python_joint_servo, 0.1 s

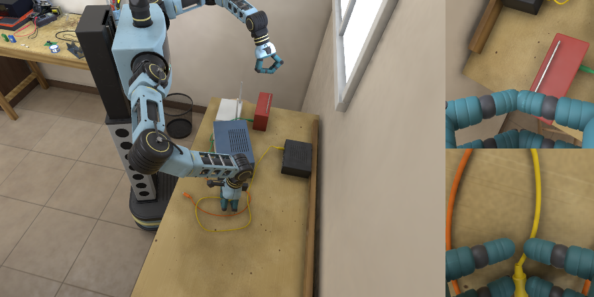R joints 47 92 -80 106 -95 67 110, 302 -458 -3, -18 1 -98, 7 100 0, 6, tips 19 -11 109, 19 11 109, -19 12 109, -19 -12 109. L joints 98 33 -97 97 91 -55 68, 544 7 219, 30 -42 -85, -95 -11 -28, 0, tips 19 3 108, 19 -6 109, -19 -5 107, -19 4 107. Torso joints 704. Base. Camera 213 -986 946, 8 64 -77, 99 -11 2
right.servo_j([0.817, 1.597, -1.402, 1.856, -1.666, 1.170, 1.916])
right.gripper.move(0.006)
right.move_thumb(0.019, -0.011, 0.109)
right.move_index(0.019, 0.011, 0.109)
right.move_middle(-0.019, 0.012, 0.109)
right.move_ring(-0.019, -0.012, 0.109)
left.servo_j([1.716, 0.568, -1.699, 1.688, 1.585, -0.966, 1.185])
left.gripper.move(0.000)
left.move_thumb(0.019, 0.003, 0.108)
left.move_index(0.019, -0.006, 0.109)
left.move_middle(-0.019, -0.005, 0.107)
left.move_ring(-0.019, 0.004, 0.107)
torso.move(0.704)
base.move(0.000, 0.000, 0.000)

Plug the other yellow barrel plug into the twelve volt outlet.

right.servo_j([0.820, 1.602, -1.399, 1.864, -1.663, 1.179, 1.917])
right.move_thumb(0.019, -0.011, 0.110)
right.move_middle(-0.019, 0.012, 0.110)
right.move_ring(-0.019, -0.011, 0.110)
left.move_thumb(0.019, -0.008, 0.098)
left.move_index(0.019, 0.012, 0.092)
left.move_middle(-0.019, 0.010, 0.093)
left.move_ring(-0.019, -0.011, 0.093)
